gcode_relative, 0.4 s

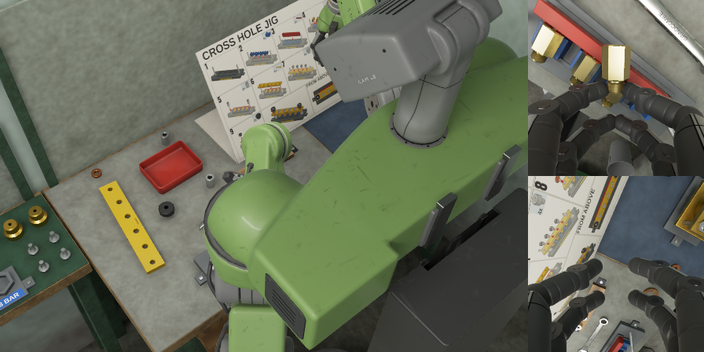R 530 -377 224, 0 0 -100, -88 -47 0, 24, tips 18 -20 146, 18 20 147, -18 20 146, -18 -20 147. L 344 -24 84, 0 1 -100, 59 -81 0, 10, tips 18 12 146, 18 -14 146, -18 -5 146, -18 5 146. Base. Camera -235 446 1210, 48 -38 -79, -62 -79 1

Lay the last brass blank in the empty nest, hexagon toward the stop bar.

T1 G91 G1 X0.1 Y-0.4 Z-0.2 A0.0 B0.0 C0.0 S23.7
T2 G91 G1 X-34.3 Y-39.4 Z-10.8 A0.2 B0.0 C-29.3 S0.0
